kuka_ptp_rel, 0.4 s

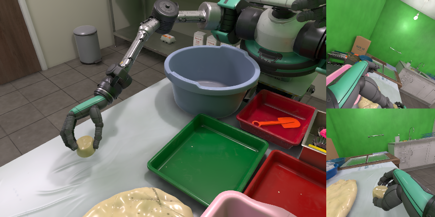R joints 124 28 -123 59 53 -13 116, 866 -150 846, 48 58 -65, 86 -45 23, 37, tips 15 19 125, 21 70 125, 4 72 125, -13 68 122, -27 68 109. L joints 98 28 -12 105 44 -90 84, 623 167 1216, 54 -76 -36, -84 -51 -17, 96, tips 15 12 123, 21 -106 124, 4 -106 125, -13 -107 122, -28 -104 102. Torso joints 85. Camera 1040 305 1304, -57 -55 -61, -69 72 -1

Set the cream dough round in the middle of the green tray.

R: PTP_REL {A1 -0.16, A2 6.22, A3 2.05, A4 9.51, A5 -4.20, A6 12.04, A7 -1.18}
R: GRIP(21.7)
R: SET_ring({ring_x 0.8, ring_y -1.1, ring_z 0.5})
R: SET_little({little_x 0.1, little_y -1.0, little_z 0.0})
L: PTP_REL {A1 -0.08, A2 0.04, A3 0.07, A4 -0.04, A5 0.04, A6 0.07, A7 -0.06}
